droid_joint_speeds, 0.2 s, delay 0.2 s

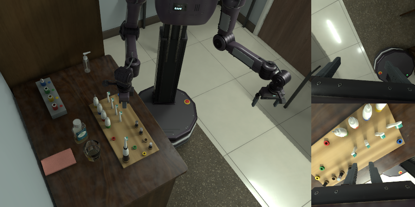R joints -9 7 -1 109 32 -102 61, 395 -283 132, -1 -1 -100, -100 0 1, 28. L joints 0 0 37 96 1 -97 -38, 376 458 106, 0 0 -100, 0 -100 0, 110. Torso joints 842. Base. Camera 1217 -239 1256, -59 8 -80, 4 100 7

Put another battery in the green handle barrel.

[0.24, -0.20, -0.11, -0.54, -0.11, 0.34, -0.07, 0.75, -0.01, -0.01, 0.00, 0.01, 0.00, 0.00, 0.00, 0.00, 0.000, 0.000, 0.000, 0.00]
